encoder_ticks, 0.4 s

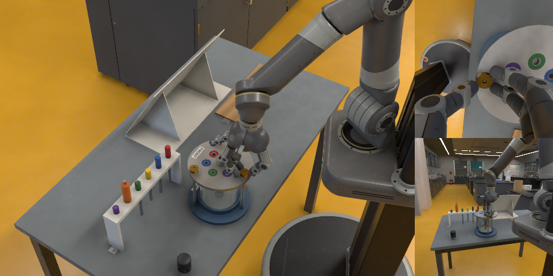R joints -41 2 -16 135 -12 50 27, 380 148 204, 0 0 -100, 96 -28 0, 18, tips 0 -21 176, 30 18 178, 0 20 179, -30 125 157. Torso joints 750. Base. Camera 291 1197 1431, 13 -67 -73, -98 -19 0
1583,2076,1863,3578,1911,2621,2354,18,0,-21,176,30,18,178,0,20,179,-30,125,157,750,0,0,2048

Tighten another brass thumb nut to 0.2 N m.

1583,2076,1863,3579,1911,2620,2354,19,0,-23,176,30,10,178,0,20,178,-30,125,157,750,0,0,2048
